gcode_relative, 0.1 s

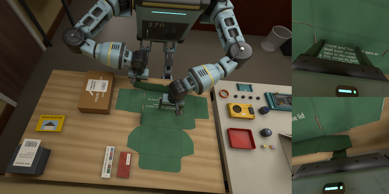R 376 -136 22, 1 1 -100, -6 -100 -1, 0. L 531 53 15, 1 0 -100, -8 -100 0, 99. Base. Camera 893 -110 805, -48 3 -88, -4 100 5

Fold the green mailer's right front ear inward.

T1 G91 G1 X8.8 Y-2.0 Z0.4 A0.0 B0.0 C0.0 S0.5
T2 G91 G1 X0.0 Y0.0 Z0.0 A0.0 B0.0 C0.0 S100.0
